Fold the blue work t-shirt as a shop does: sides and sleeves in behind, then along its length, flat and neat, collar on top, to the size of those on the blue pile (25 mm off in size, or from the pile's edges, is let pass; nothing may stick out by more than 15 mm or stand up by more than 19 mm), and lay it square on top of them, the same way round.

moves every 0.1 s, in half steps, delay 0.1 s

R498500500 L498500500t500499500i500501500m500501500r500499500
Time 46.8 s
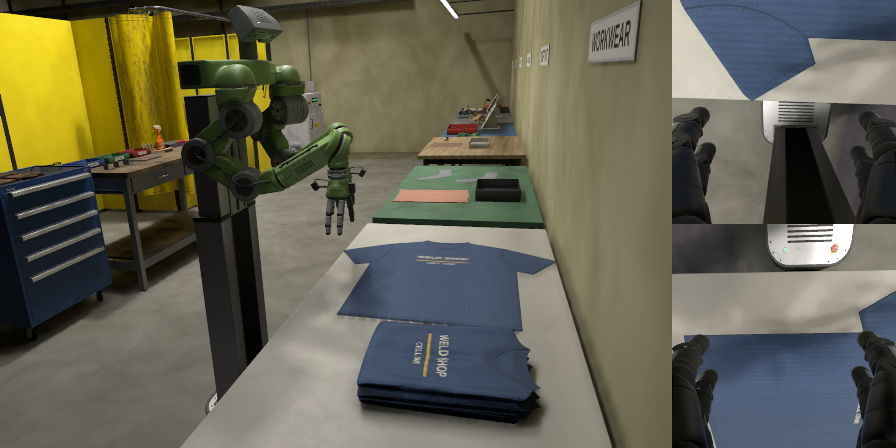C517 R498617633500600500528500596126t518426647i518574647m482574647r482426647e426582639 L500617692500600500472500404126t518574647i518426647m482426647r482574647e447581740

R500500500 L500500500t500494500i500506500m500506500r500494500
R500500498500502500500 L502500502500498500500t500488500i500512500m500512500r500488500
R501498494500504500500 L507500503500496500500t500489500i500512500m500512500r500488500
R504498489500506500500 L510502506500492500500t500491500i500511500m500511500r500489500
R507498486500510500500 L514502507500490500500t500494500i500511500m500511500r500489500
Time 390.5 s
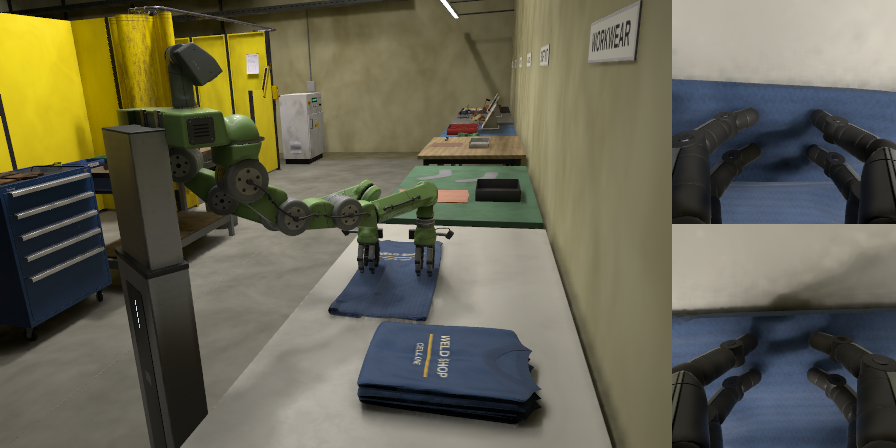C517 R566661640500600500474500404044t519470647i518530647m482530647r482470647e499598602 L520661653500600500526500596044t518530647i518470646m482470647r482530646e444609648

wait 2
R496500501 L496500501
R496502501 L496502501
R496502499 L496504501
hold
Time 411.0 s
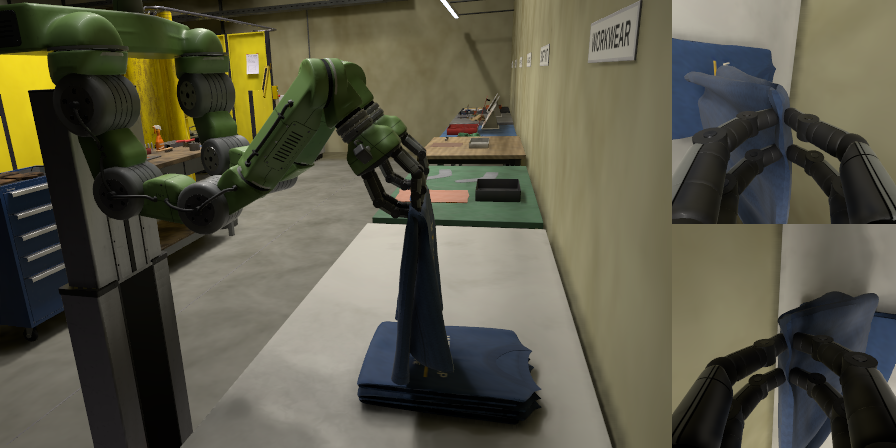C517 R532558456558581489421559515000t518498646i518514646m482511647r482494646e439558478 L541558505558581489579441485001t520506646i518488646m482492646r482509645e459557549

R536498506498502492500 L538498506498502492500
R538498506498502490500 L540498506498502490500
R540498506498502490500 L544498507498502490500
R543498507498502490500 L546498506498502490500
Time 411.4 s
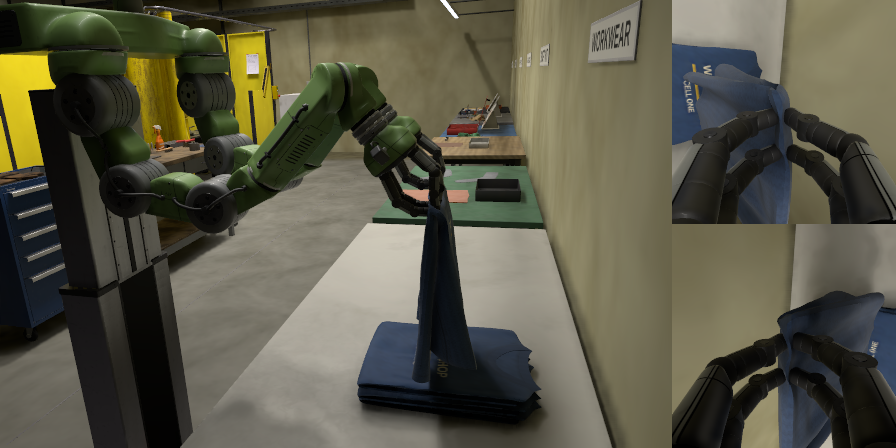C517 R540558457563577488424564515000t518498646i518514646m482511647r482494646e442558478 L550558505562577488576436485001t520506646i518488646m482492646r482509645e462557549

R546496506497502488500 L548498506497502488500
R548498506497502488500 L552498505497502488500
R548498506497502488500 L552498505495502489500
R550498505497502488500 L554496504495502489500
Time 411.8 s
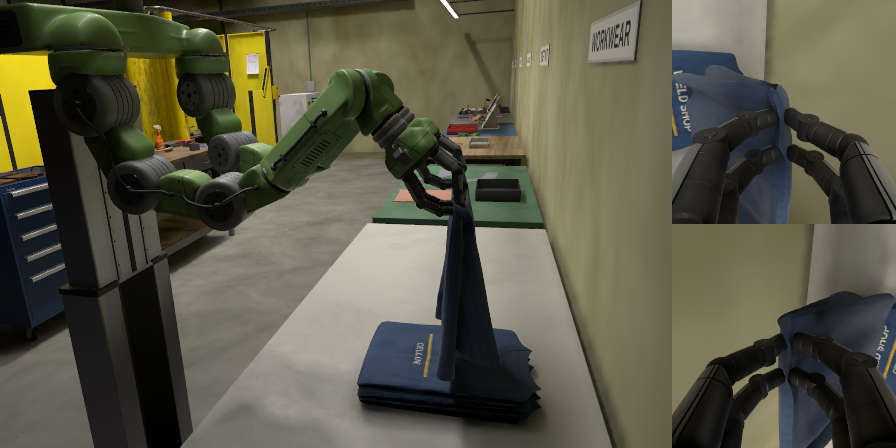C517 R551557458567572485429569515000t518498646i518514646m482511647r482494646e446557479 L561557506567572486571431485001t520506646i518488646m482492646r482509645e466557550

R550500503497502486500 L554498504497502486500
R552498503497502486500 L554498503497502486500
R551500501497502486500 L554500503497502486500
R549498501497502486500 L554500503497502486500
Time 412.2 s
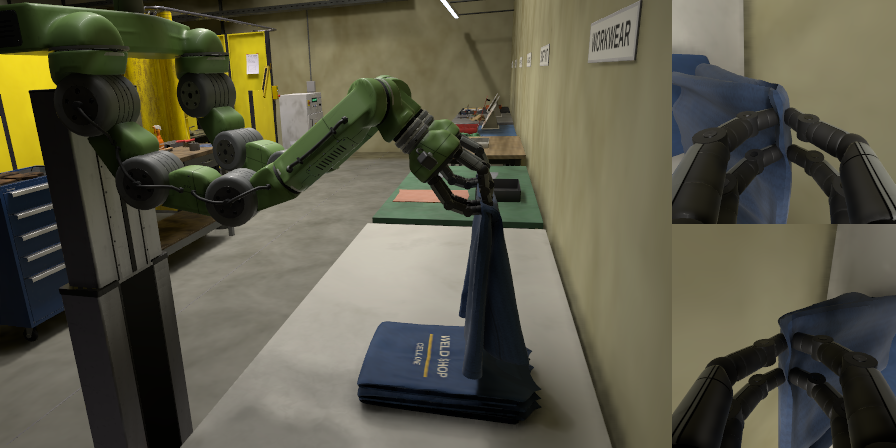C517 R563557458573566483435575514000t518498646i518514646m482511647r482494646e451556480 L574558506573566484565425486001t520506646i518488646m482492646r482509645e470556551

R548502502497502488500 L552502503497502488500
R548502502497502488500 L550502503497502488500
R548502502497502488500 L549502501497502486500
R545502500497502488500 L547504500497502488500
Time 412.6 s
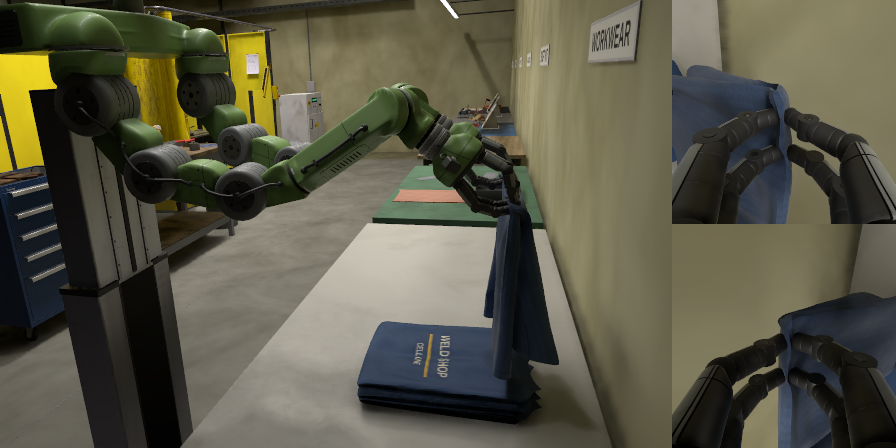C517 R574558458578560481442580514000t518498646i518514646m482511647r482494646e455553481 L586558506578560482559420486001t520506646i518488646m482492645r482510645e475553552

R541502499497500488500 L543504501497502488500
R537504500497500488500 L539504502497502488500
R534504499498502490500 L537504500498502490500
R533504499498502490500 L533502499498502490500
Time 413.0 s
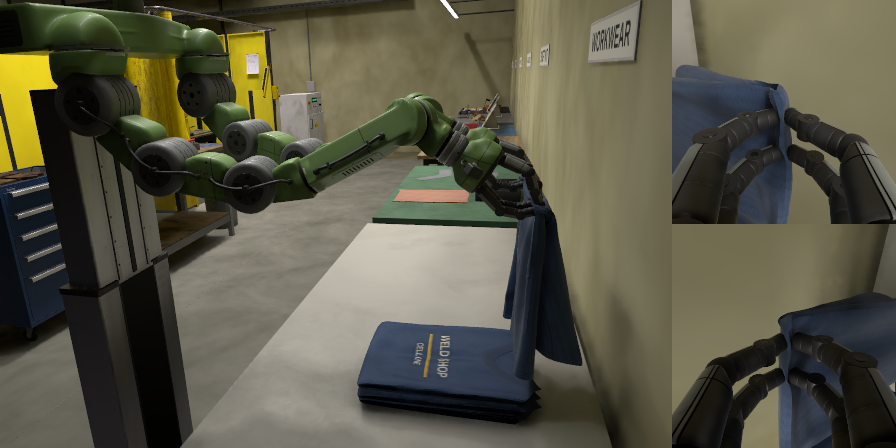C517 R584559458582554480448584513000t518498646i518514646m482511647r482494646e459550481 L596560506582554480552416487001t520506646i518488646m482492645r482510645e478551552

R529502500498500490500 L531502499498502492500
R523502501498500492500 L525502501498500492500
R520500500499500494500 L521498502498500492500
R515500501499502496500 L515502501
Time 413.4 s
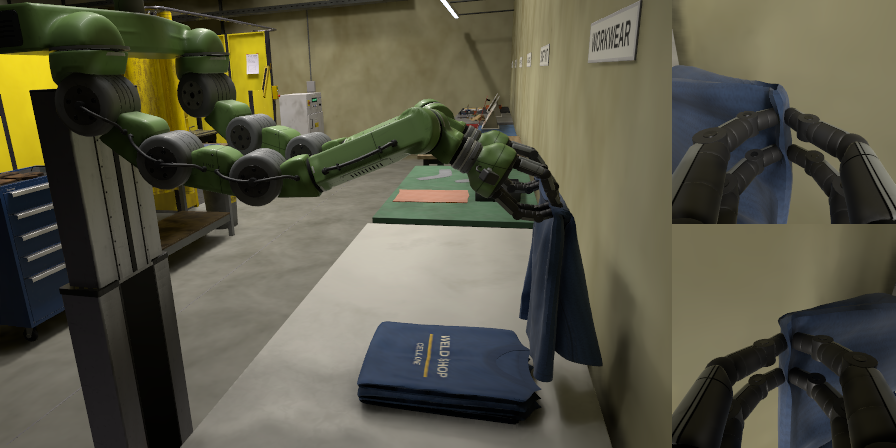C517 R591560458584549478452587512000t518498646i518514646m482511647r482494646e462547481 L603561505584549479548413488001t520506646i518488646m482492645r482510645e482547552

R510498500499502496500 L510498500499502496500
R504498501499500496500 L506498501
R500498500 L502498502
R498498500 L498498500500500498500
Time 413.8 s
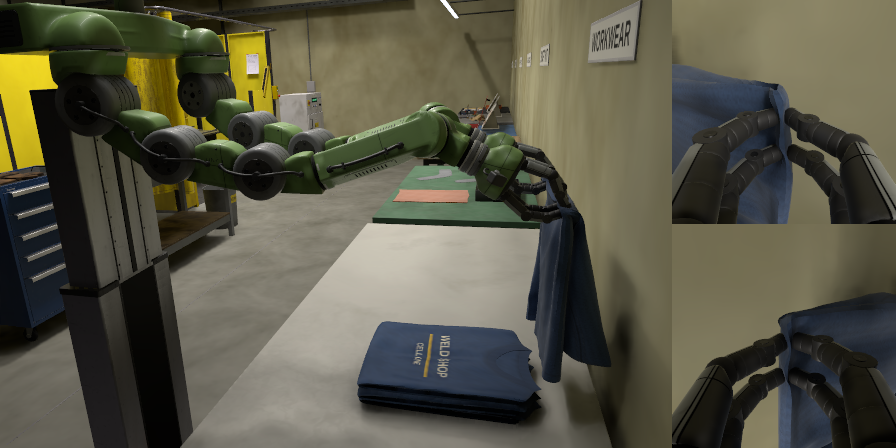C517 R594561458585547478454588511000t518498646i518514646m482511647r482494646e464544481 L606561505585548478546412488001t520506646i518488646m482492645r482510645e483545552

hold
hold
hold
hold
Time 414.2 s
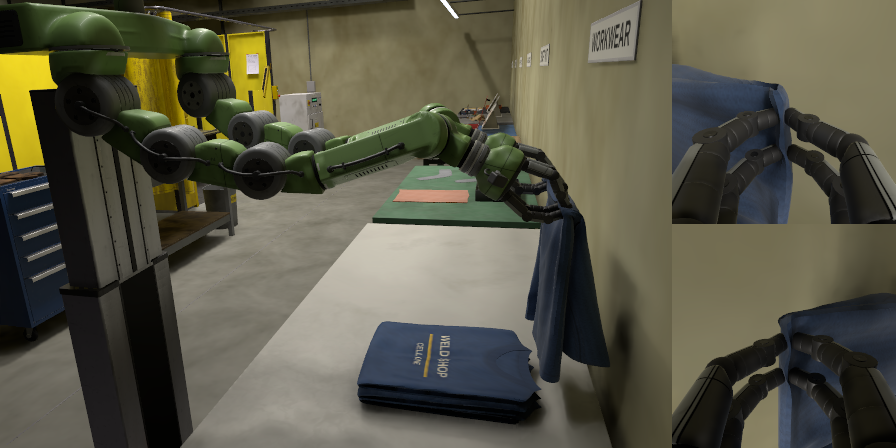C517 R594561458585547478454588511000t518498646i518514646m482511647r482494646e464544481 L606561505585547478546412488001t520506646i518488646m482492645r482510645e483545552

hold
R494496499 L494496501
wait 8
R498500498 L498498500
R499500496502500498500 L500500498500498498500
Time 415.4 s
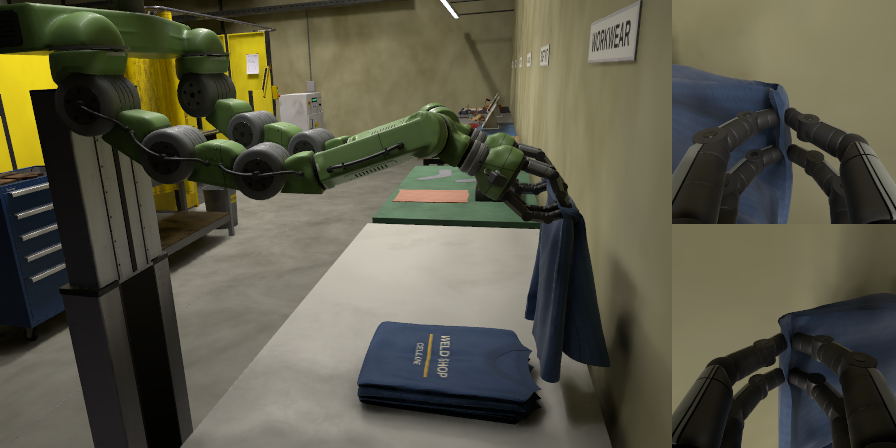C517 R594561457585547478454588511000t518498646i518514646m482511647r482494646e464544481 L606561505585547478546412488001t520506646i518488646m482492645r482510645e483545552

R503502495501500496500 L503502495
R505504493 L505504495499500496500
R505504495 L505502497499500496500
R503500497500500498500 L502500498
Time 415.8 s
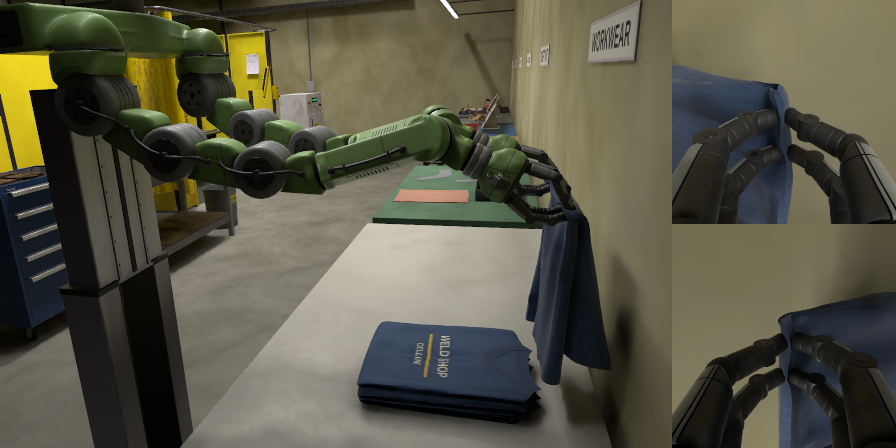C517 R595562456586546478456589512000t518498646i518514646m482511647r482494646e464543481 L607562504586546478545411489001t520506646i518488646m482492645r482510645e484544551

hold
hold
L495496503
R494496499
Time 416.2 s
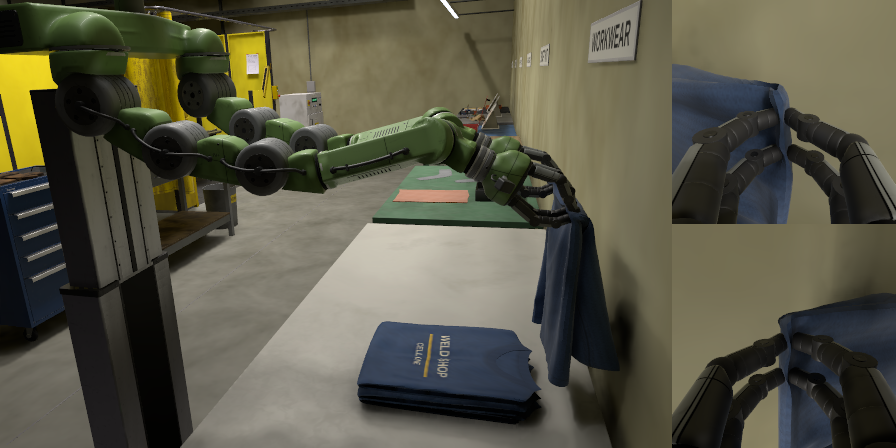C517 R596562456586545478456589512000t518498646i518514646m482511647r482494646e465542480 L608562503586545478544411489001t520506646i518488646m482492645r482510645e484543551

R494498499 L497498503
R494508501e504502499 L497508503e504502499
R496524501e504518499 L495524503e504520499
R496542501e504532499 L494542501e504534499
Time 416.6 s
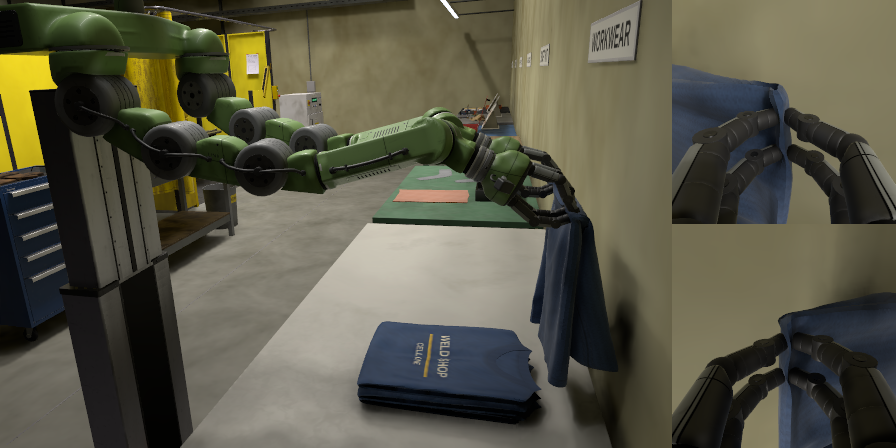C517 R596563456586545478456589512000t518498646i518514646m482511647r482494646e465542480 L608563503586545478544411489001t520506646i518488646m482492645r482510645e485543551

R496548501e504538499 L496548501e504538499
R494550501e504540499 L496550501e504538499
R494544501e504536499 L495542503e504536499
R494532501e504532499 L495532503e504532499
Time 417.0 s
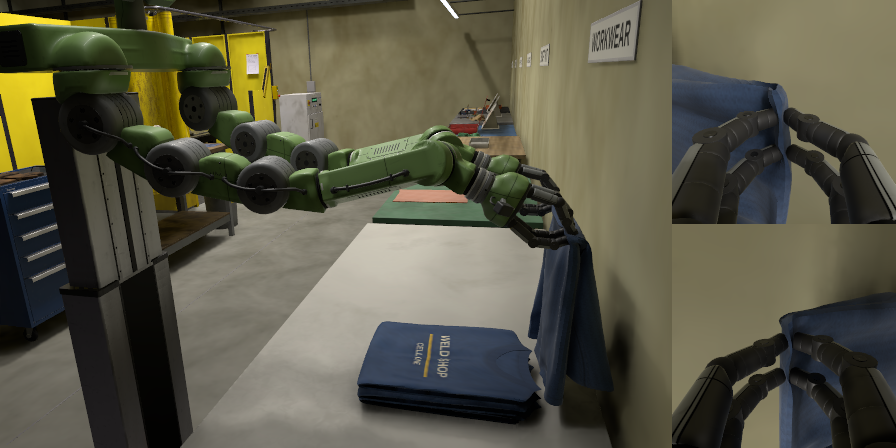C517 R596573456586545478456589512000t518498646i518514646m482511647r482494646e465552480 L608573503586545478544411489001t520506646i518488646m482492645r482510645e484552551

R494514501e506520499 L495514503e506520499
Le506504499
hold
hold
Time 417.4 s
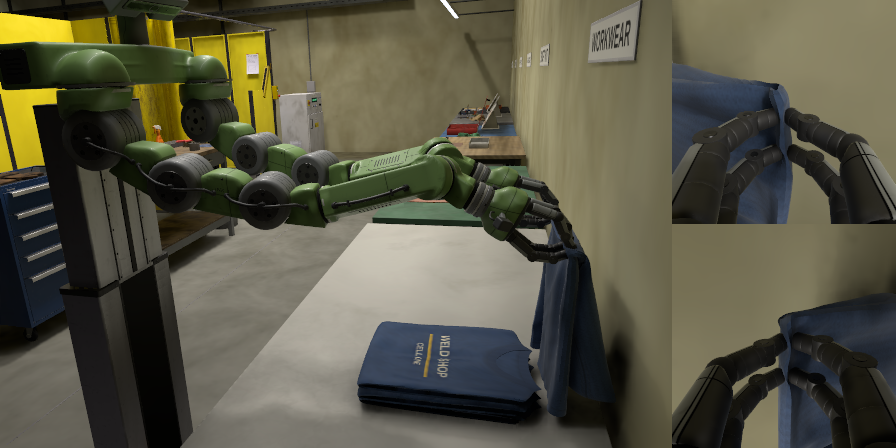C517 R596578456586545478456589512000t518498646i518514646m482511647r482494646e465558480 L608578503586545478544411489001t520506646i518488646m482492645r482510645e484558551

hold
hold
hold
hold
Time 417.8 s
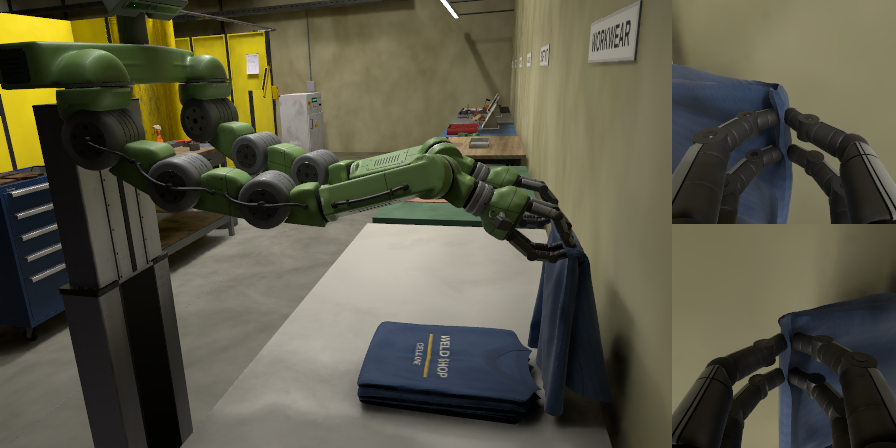C517 R596578456586545478456589512000t518498646i518514646m482511647r482494646e465557480 L608578503586545478544411489001t520506646i518488646m482492645r482510645e484558551

hold
R492498502 L492498502
R488498503498498500500 L488500503
R484500503 L485502505
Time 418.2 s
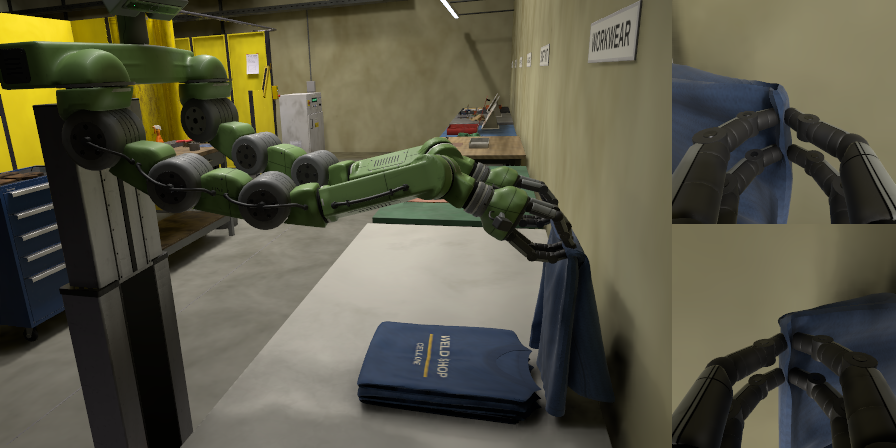C517 R596578456586545478456589511000t518498646i518514646m482511647r482494646e465558480 L608578503586545478544411489001t520506646i518488646m482492645r482510645e484558551

R480504504 L481502506
R475508506 L475504508
R469508509 L471508508
R465510510 L465512510
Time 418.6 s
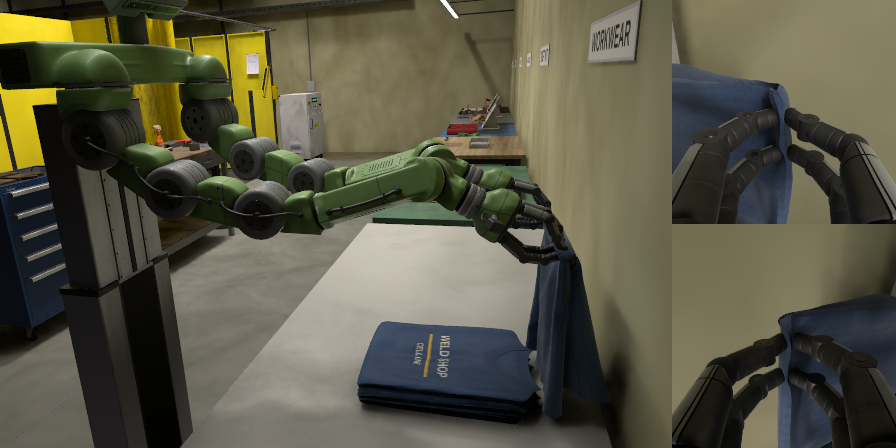C517 R592579456586546478456589511000t518498646i518514646m482511647r482494646e462563481 L604579504586545478544411489001t520506646i518488646m482492645r482510645e482563552

R463512510 L463514510
R459516511 L460514513
R457518511 L458516513
R455520512 L455520512
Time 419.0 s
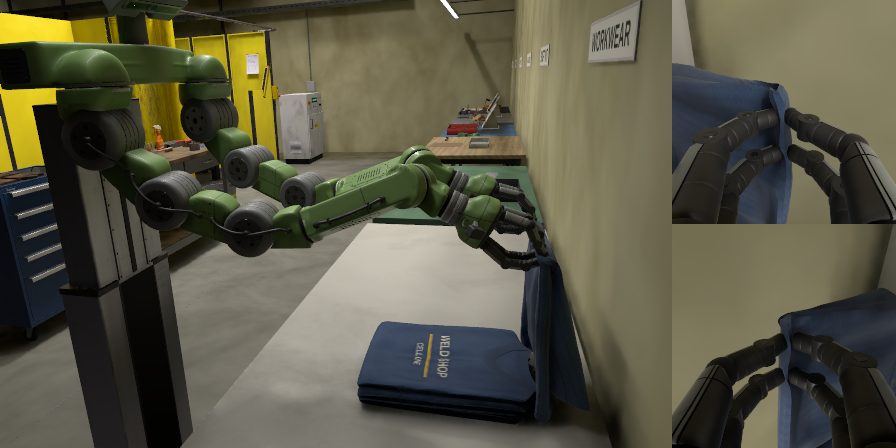C517 R585583459586546478456589511000t518498646i518514646m482511647r482494646e456571482 L597582506586545478544411489001t520506646i518488646m482492645r482510645e476572554

R455520512 L455522512
R454522512 L454522512
R454524512 L454524512
R455526510 L455526512
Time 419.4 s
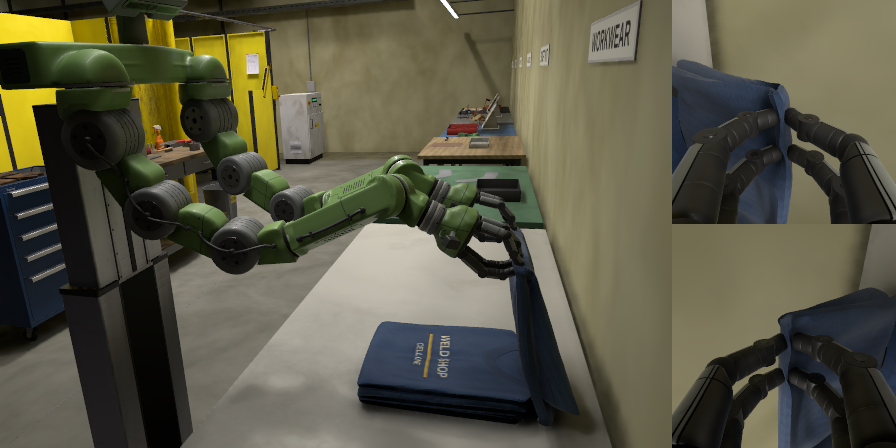C517 R576587461586546479456589511000t518498646i518514646m482511647r482494646e449580483 L588587509586545478544411489001t520506646i518488646m482492645r482510645e469581557

R455528510 L455528512
R457526511 L457528511
R459526511 L459526511500500502500
R461528511500500502500 L461526511
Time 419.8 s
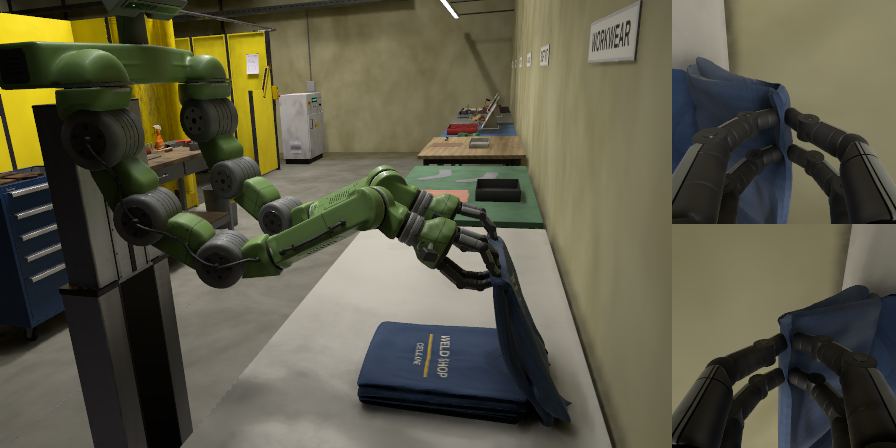C517 R567593463586546479456589510000t518498646i518514646m482511647r482494646e440588485 L579593511586546478544411489001t520506646i518488646m482492645r482510645e461589560

R463528508 L463526510
R467524507 L467526509500500502500
R471522506502502502500 L471524508
R475520508 L475520508
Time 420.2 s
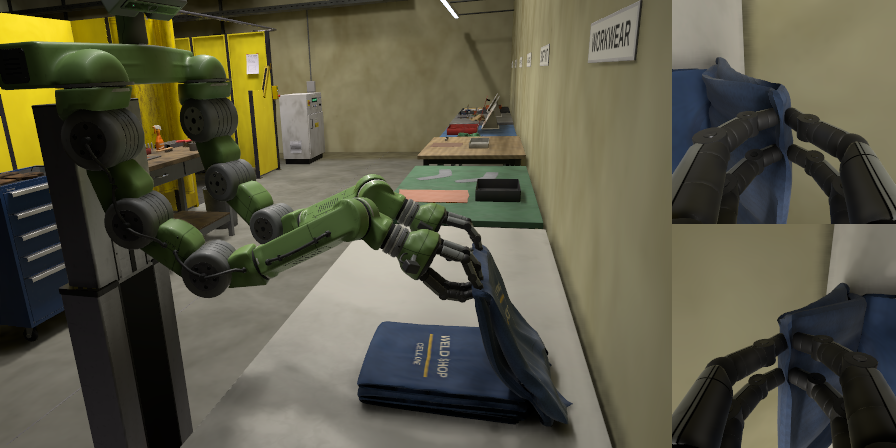C517 R560599465586547479455588511000t518498646i518514646m482511647r482494646e433593486 L572599513586547478546412489001t520506646i518488646m482492645r482510645e455594563

R477518507500500502500 L477518507502500500500
R480516504 L480514504502500502500
R484510503 L484510503
R488508503 L489506505
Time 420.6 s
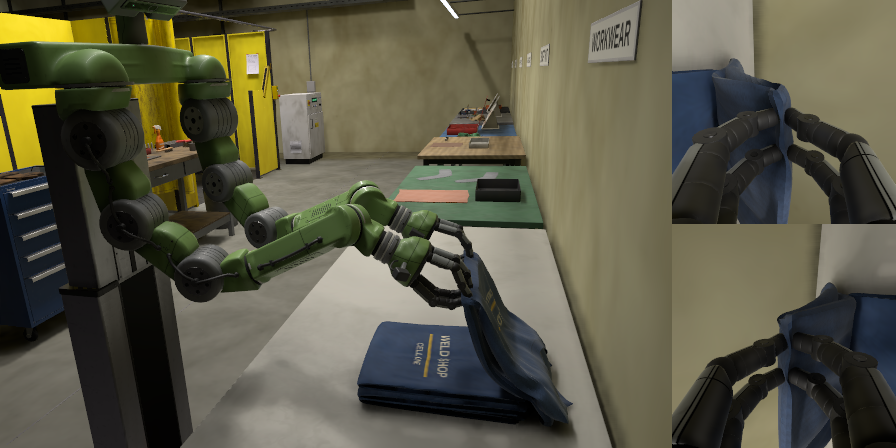C517 R555603466585548479454588511000t518498646i518514646m482511647r482494646e429596487 L568603514585548479547412488001t520506646i518488646m482492645r482510645e451596565

L493504504
R496502501
L498500500
hold
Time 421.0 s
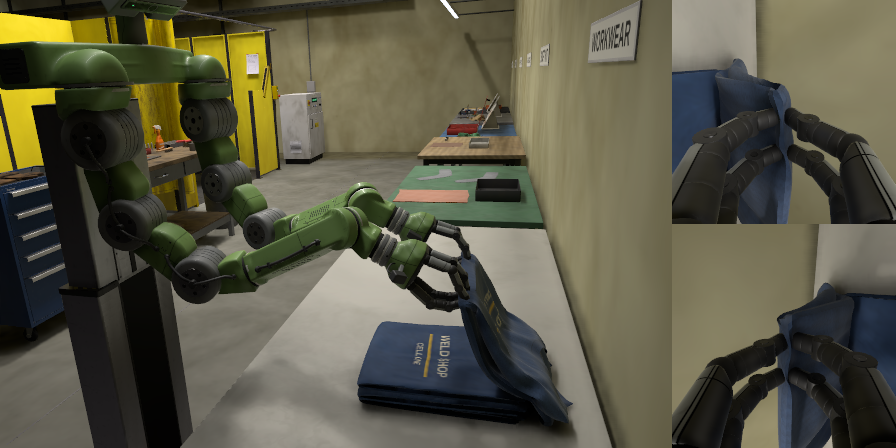C517 R555604466585548479454588511000t518498646i518514646m482511647r482494646e427597487 L567604514585548479547412488001t520506646i518488646m482492645r482510645e450597565

hold
hold
R496498501500500500500
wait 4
L498500500
R497498503
R495500503500502500500 L494502501
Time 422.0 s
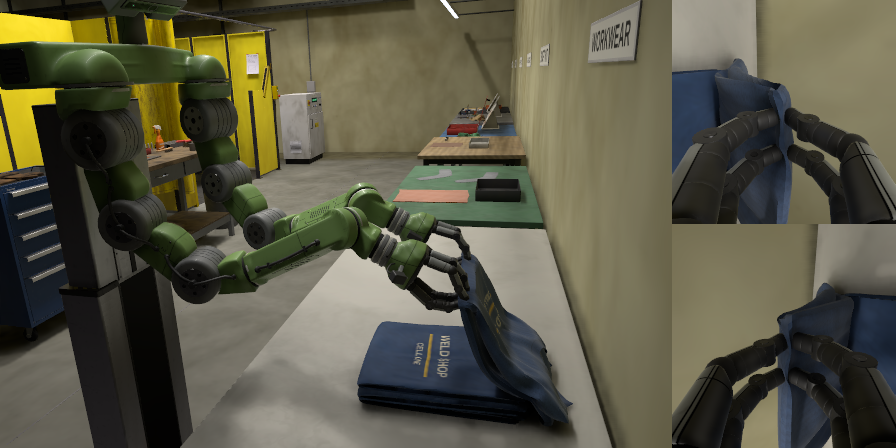C517 R554604466585548479453588511000t518498646i518514646m482511647r482494646e427597487 L567605514585548479547412488001t520506646i518488646m482492645r482510645e450597565

R491504504 L490504502498502500500
R487508505500500502500 L484508503
R481510506 L481510506500500502500
R479512507 L479512507
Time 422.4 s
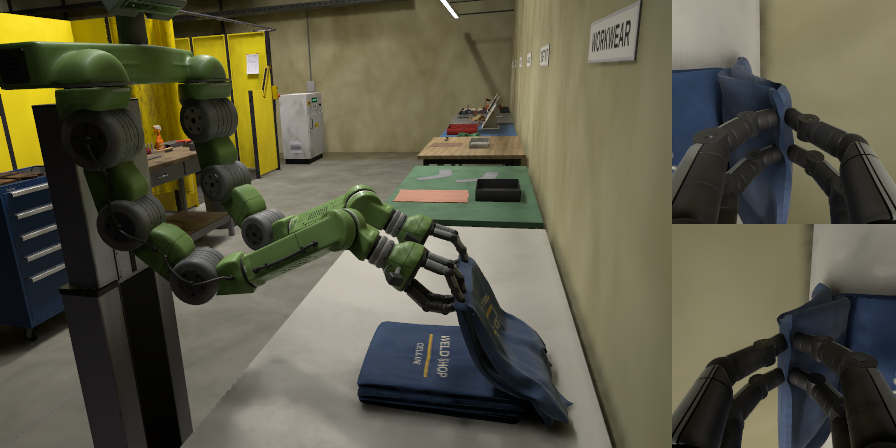C517 R553606467584549478452587512000t518498646i518514646m482511647r482494646e426597487 L565606515585549478547413488001t520506646i518488646m482492645r482510645e448598566

R475518508500500502500 L475518508
R473520506 L471522508500500502500
R469524507502500502500 L469524509
R465528510502500502500 L467526509500500502500
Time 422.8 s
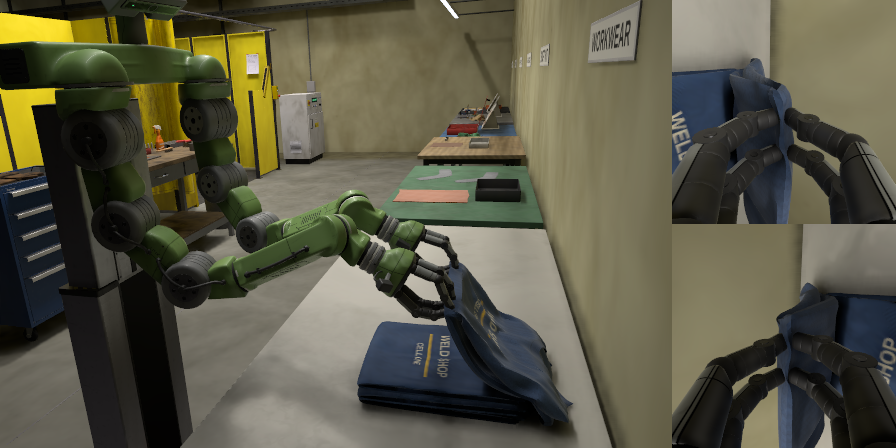C517 R548610468584550479451587512000t518498646i518514646m482511647r482494646e421600488 L560610516584550478549413488001t520506646i518488646m482492645r482510645e444600568

R463530510500500502500 L463530510
R461532511500500502500 L461532511500500502500
R459534511500500502500 L459534511
R457538511 L457536511500500502500
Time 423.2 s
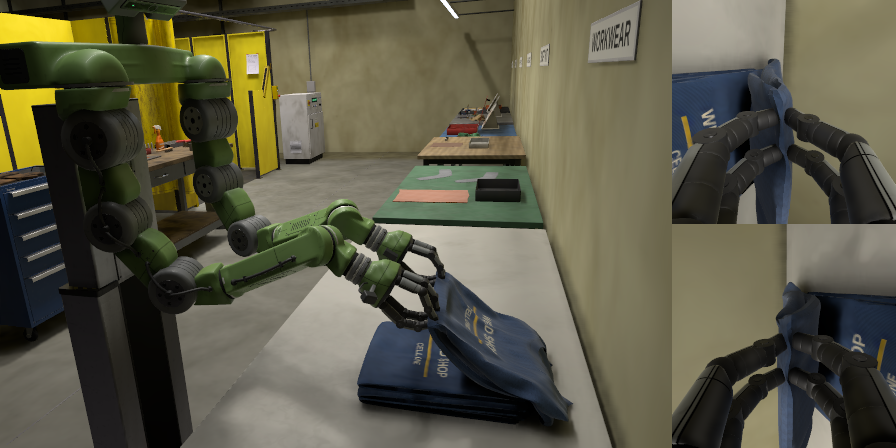C517 R540617470583552479450586513000t518498646i518514646m482511647r482494646e414603489 L552617518583552479550414488001t520506646i518488646m482492645r482510645e438603571

R457538511500500502500 L455538512
R455538512 L455540512500500502500
R455540512 L455540512
R457540511500500502500 L457540511500500502500
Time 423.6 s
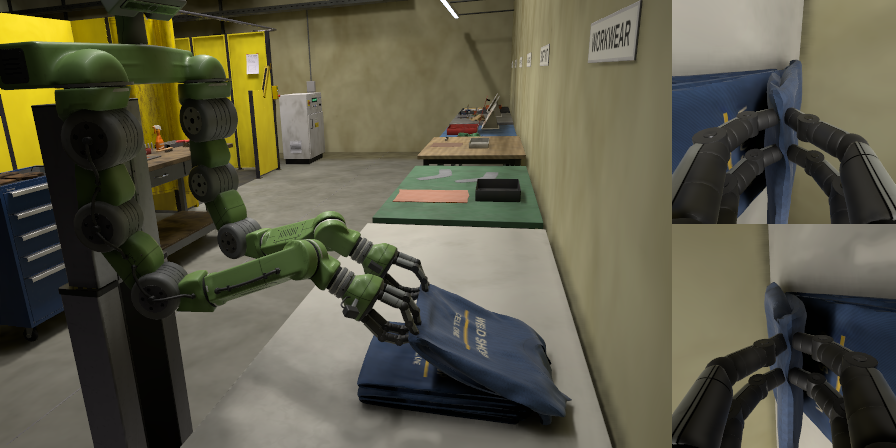C517 R531625473582553479449585513000t518498646i518514646m482511647r482494646e405605490 L543626520582553479551415487001t520506646i518488646m482492645r482510645e430606576

R457538509 L457538511502500502500
R459536509501500504500 L459536509502500502500
R459536511 L459536509501500504500
R461534511501500504500 L461534511
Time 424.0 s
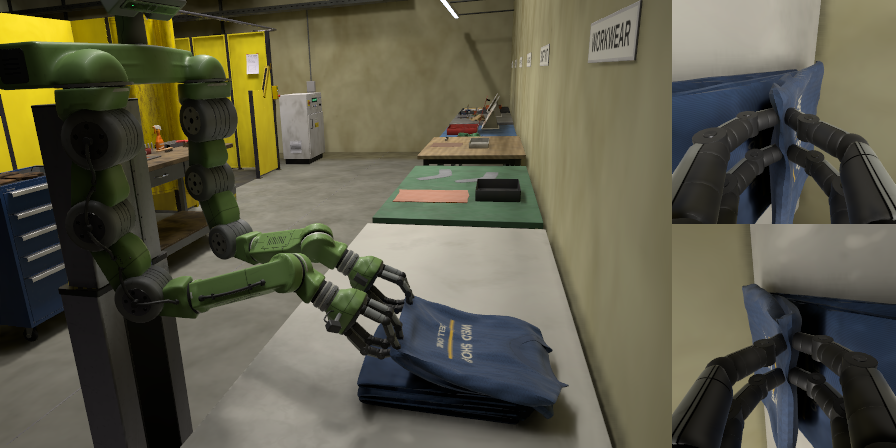C517 R523634475581555479447584513000t518498646i518514646m482511647r482494646e396607490 L535634522581554479553416487001t520506646i518488646m482492645r482510645e422608580

R463532510 L463534510500500502500
R467528509500500502500 L467530509500500502500
R467528509 L469526509500500502500
R471524506502500502500 L471526508500500502500
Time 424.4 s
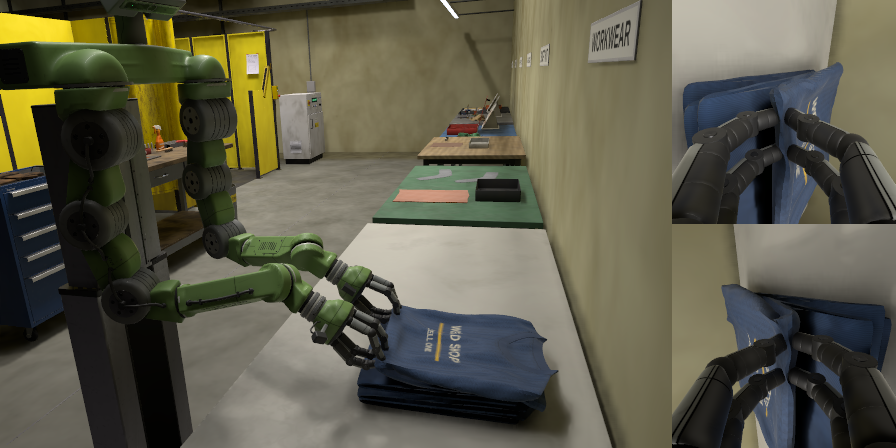C517 R515641477580556480445583513000t518498646i518514646m482511647r482494646e389608491 L528641525580556480554417487001t520506646i518488646m482492645r482510645e417609584

R475524506 L475522506500500502500
R479518505 L477518505
R480516504 L481516506
R485512505 L485512505
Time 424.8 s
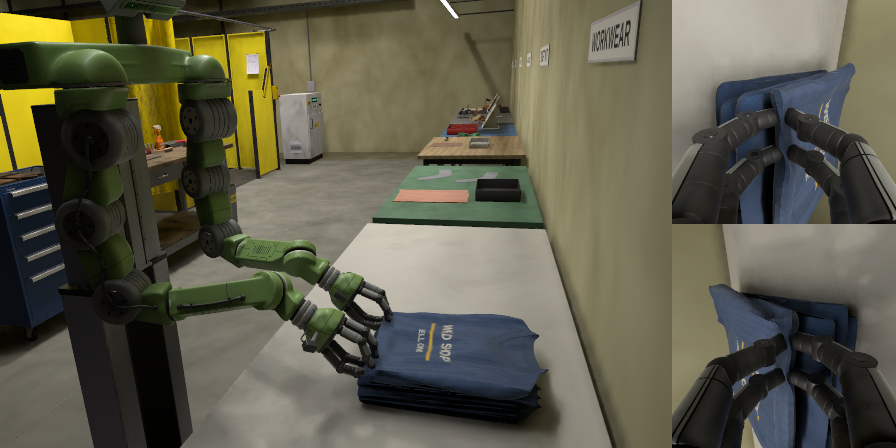C517 R511645478580557480445582514000t518498646i518514646m482511647r482494646e384608491 L523646526580557480555418486001t520506646i518488646m482492645r482510645e413609587

R489510505500500502500 L489510505500500502500
R492508502
L496504501
L498504500
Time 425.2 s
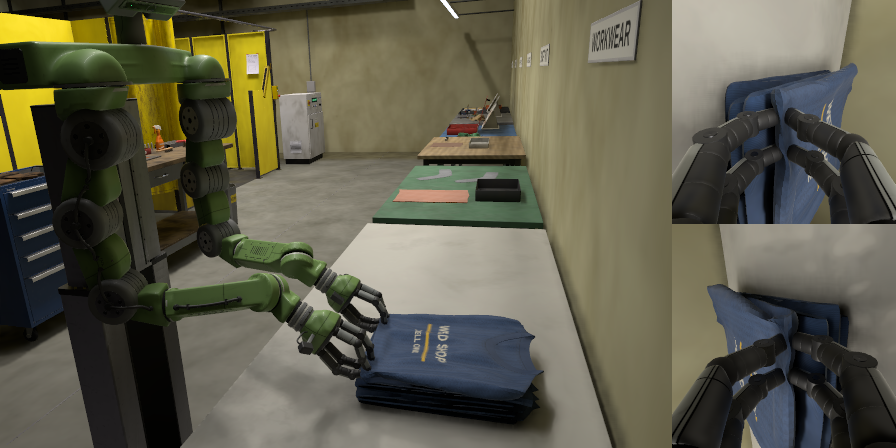C517 R509647479580557480444582514000t518498646i518514646m482511647r482494646e382608491 L521647526579557480556418486001t520506646i518488646m482492645r482510645e412609588

hold
hold
hold
hold
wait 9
